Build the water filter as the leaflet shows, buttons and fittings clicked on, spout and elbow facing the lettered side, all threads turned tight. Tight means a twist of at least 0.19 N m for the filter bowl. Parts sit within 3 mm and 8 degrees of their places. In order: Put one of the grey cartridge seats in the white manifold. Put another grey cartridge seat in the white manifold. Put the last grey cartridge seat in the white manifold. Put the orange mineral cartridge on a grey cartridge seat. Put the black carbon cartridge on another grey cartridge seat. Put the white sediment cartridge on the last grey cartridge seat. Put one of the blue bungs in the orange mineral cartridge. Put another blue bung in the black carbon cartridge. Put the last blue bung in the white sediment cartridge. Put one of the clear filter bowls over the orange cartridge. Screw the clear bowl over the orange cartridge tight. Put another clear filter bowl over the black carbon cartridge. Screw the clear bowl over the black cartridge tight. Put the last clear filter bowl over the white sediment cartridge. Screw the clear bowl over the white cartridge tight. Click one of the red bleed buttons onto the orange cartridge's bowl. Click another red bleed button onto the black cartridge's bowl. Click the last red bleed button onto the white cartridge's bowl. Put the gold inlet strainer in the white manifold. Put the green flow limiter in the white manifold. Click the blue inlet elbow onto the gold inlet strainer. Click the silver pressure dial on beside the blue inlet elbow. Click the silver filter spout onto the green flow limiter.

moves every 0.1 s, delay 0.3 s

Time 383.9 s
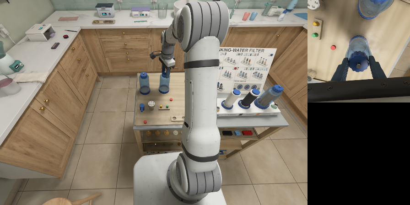C552 R517637414500600500459500591043e525532333

R500500500
R500500500500500500490
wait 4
R502492499
R506483498500498500500
R521477493500493500500
R536476488500487500500
R547476485500483500500
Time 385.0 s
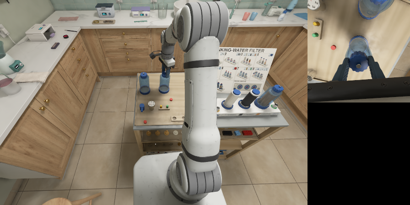C552 R518636414500600500459500591042e525531333

R550476484500482500500
R550476483500482500500
R550475484500482500500
R550475484500482500500
